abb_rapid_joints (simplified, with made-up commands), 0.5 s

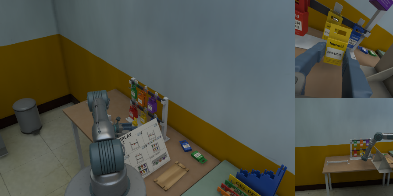R joints -45 85 75 -94 72 -32, 636 275 108, 79 -55 -27, -52 -84 18, 49. Torso joints 349. Base. Camera -479 -482 1240, 72 43 -55, 51 -86 1
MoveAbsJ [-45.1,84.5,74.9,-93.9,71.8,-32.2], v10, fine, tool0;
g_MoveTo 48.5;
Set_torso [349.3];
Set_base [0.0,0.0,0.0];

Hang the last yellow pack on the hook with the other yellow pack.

MoveAbsJ [-41.0,91.3,72.4,-118.8,81.6,-14.7], v200, fine, tool0;
g_MoveTo 44.6;
Set_base [0.2,-0.2,0.0];
